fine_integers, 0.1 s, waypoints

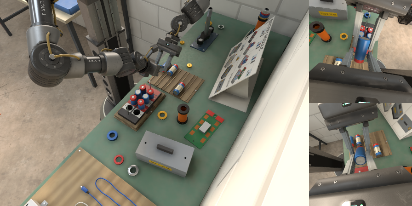R 375 -45 983, -11 70 -71, 99 16 1, 31. L 371 -18 968, 11 -70 -71, -99 -16 0, 41. Base. Camera 894 -529 1708, -43 38 -82, 70 71 -4
37503,-4513,98296,-15939,-18843,-6623,3065,37065,-1816,96790,19206,-16288,7930,4064,0,0,0

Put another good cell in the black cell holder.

37660,-6193,99498,-15949,-18836,-6654,17,36613,119,98482,19255,-16328,7833,4064,2,1,3
